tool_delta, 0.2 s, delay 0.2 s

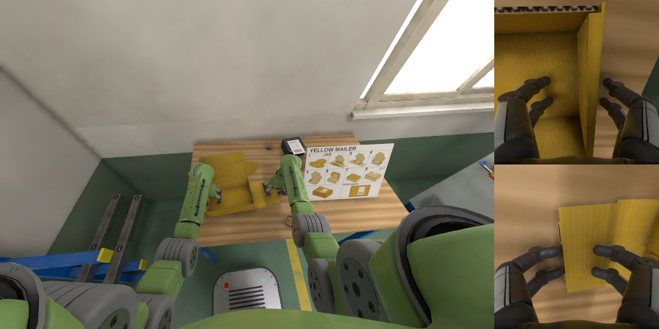R 145 825 438, -19 98 -3, -96 -20 -18, 43, tips 18 -29 130, 18 30 131, -18 29 131, -18 -29 130. L -201 807 381, -7 100 0, -99 -7 -13, 78, tips 18 47 147, 18 -47 146, -18 -47 146, -18 47 147. Base. Head -7 53. Camera 828, 0 79 61, 100 0 0

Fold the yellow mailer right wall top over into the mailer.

R500514505499500500502t501498501i500500500m500500500r500498501 L502499515495501499507t500500500i500494501m500489500r500500500 B500500500
